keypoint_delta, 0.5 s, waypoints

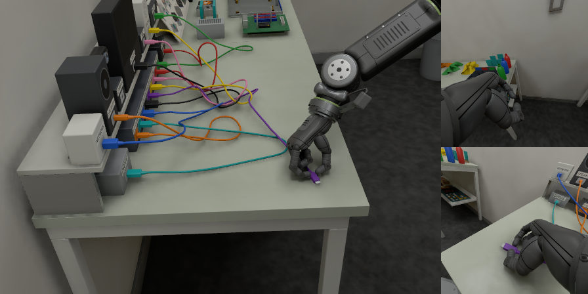R 139 535 640, 14 89 -44, -96 1 -29, 4, tips 17 27 90, 17 49 91, 5 38 52, -9 36 47, -19 35 43. L 270 275 -78, -25 87 43, 86 -1 51, 4, tips 15 -27 91, 15 -51 92, 6 -36 62, -8 -34 56, -18 -33 50. Base. Camera 1317, -4 58 82, 100 6 0

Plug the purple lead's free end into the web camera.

R501507500506499502492499498t499496500i499506500m500499504r500500501l500500502 L500500500 B500500500
